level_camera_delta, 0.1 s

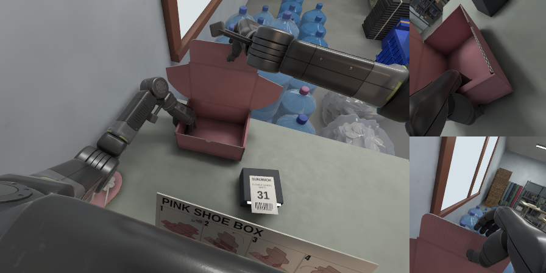R 79 328 524, -26 84 47, 22 -43 88, 40, tips 15 19 125, 21 74 125, 3 74 125, -12 75 122, -27 77 109. L -87 646 461, -11 99 4, -98 -12 14, 5, tips 15 -37 123, 21 -56 124, 4 -59 124, -12 -61 121, -29 -60 109. Base. Head 17 56. Camera 666, 0 83 55, 100 0 0

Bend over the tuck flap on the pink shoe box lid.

R499503500t500500500m500500500r500499500l500500500 L499508497497499502495t501485494i500505498m500503499l500502500 B500500500
